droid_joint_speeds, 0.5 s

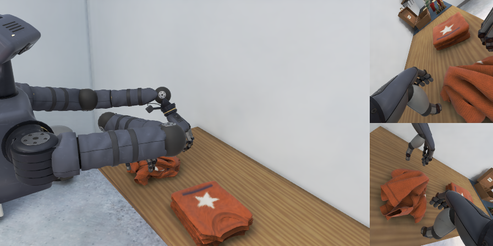R joints 90 17 -103 118 55 -102 128, 453 -35 81, 0 0 -100, 89 -45 0, 62, tips 15 8 125, 21 86 126, 4 85 125, -12 86 122, -27 87 109. L joints 73 12 -64 50 88 -68 -44, 668 17 84, 0 0 -100, -29 96 0, 61, tips 15 -9 125, 21 -85 126, 4 -85 125, -12 -86 122, -27 -88 109. Torso joints 622. Base. Camera -77 -947 769, 57 70 -43, 79 -60 6

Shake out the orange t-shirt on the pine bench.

[-0.04, -0.04, -0.08, -0.04, -0.04, 0.05, 0.06, 0.35, 0.000, 0.000, 0.000, 0.000, 0.000, 0.000, 0.000, 0.000, 0.000, 0.000, 0.000, 0.000, 0.000, 0.000, 0.000, -0.08, -0.04, 0.00, -0.08, 0.00, 0.07, -0.13, 0.36, 0.000, 0.000, 0.000, 0.000, 0.000, 0.000, 0.000, 0.000, 0.000, 0.000, 0.000, 0.000, 0.000, 0.000, 0.000, 0.005, 0.000, 0.000, 0.000]
